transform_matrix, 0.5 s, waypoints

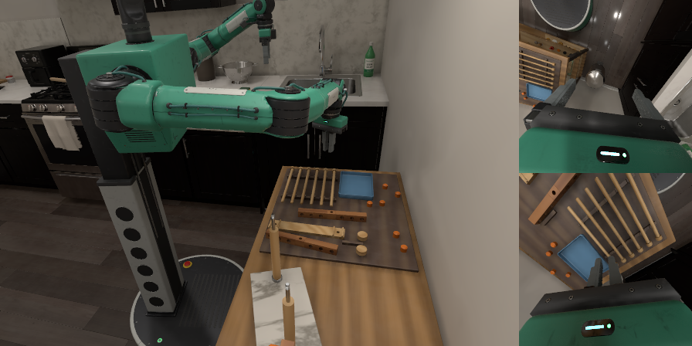R 612 84 999, -1 0 -100, -80 60 1, 12. L 382 503 1239, 0 0 -100, 0 100 0, 110. Base. Camera 485 -936 1504, -11 86 -51, 99 8 -8
right matrix: -0.597 -0.802 -0.011 0.612 -0.802 0.597 -0.003 0.084 0.008 0.007 -1.000 0.999; gripper: 0.012
left matrix: -1.000 0.000 -0.002 0.382 0.000 1.000 -0.001 0.503 0.002 -0.001 -1.000 1.239; gripper: 0.110
base: 0.000 0.000 0.000

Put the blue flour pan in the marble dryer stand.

right matrix: -0.200 -0.980 -0.005 0.664 -0.980 0.200 0.001 0.094 0.000 0.005 -1.000 0.891
left matrix: -1.000 0.001 -0.001 0.382 0.001 1.000 0.000 0.503 0.001 0.000 -1.000 1.239
